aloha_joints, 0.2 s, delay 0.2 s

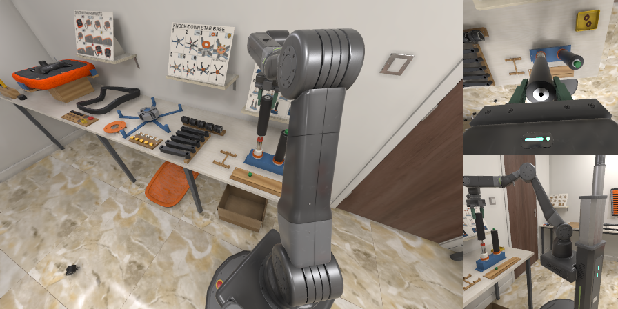R joints -55 38 51 0 91 33, 448 445 386, 0 0 -100, 38 -93 -1, 51. Torso joints 451. Base. Camera -114 62 744, 47 51 -72, 73 -68 0
[-0.962, 0.657, 0.891, 0.005, 1.590, 0.573, 0.47, 0.451, 0.000, 0.000, 0.000]

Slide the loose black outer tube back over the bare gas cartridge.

[-0.963, 0.703, 1.062, 0.006, 1.376, 0.573, 0.36, 0.451, 0.000, 0.000, 0.000]
